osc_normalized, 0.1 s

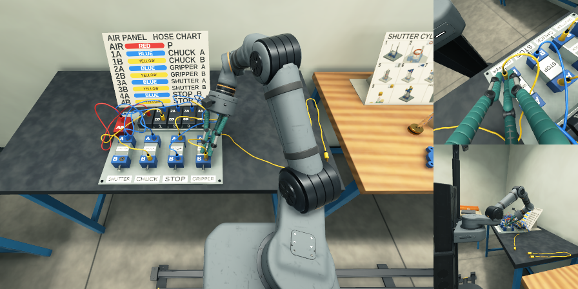R 412 200 82, -65 29 -70, 5 94 34, 16. Base. Head 0 55. Camera 12 168 690, 57 0 -82, 0 -100 0

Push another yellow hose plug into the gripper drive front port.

[0.000, 0.001, -0.016, 0.000, 0.000, 0.000, 1.00, 0.000, 0.000, 0.000, 0.000, 0.000]
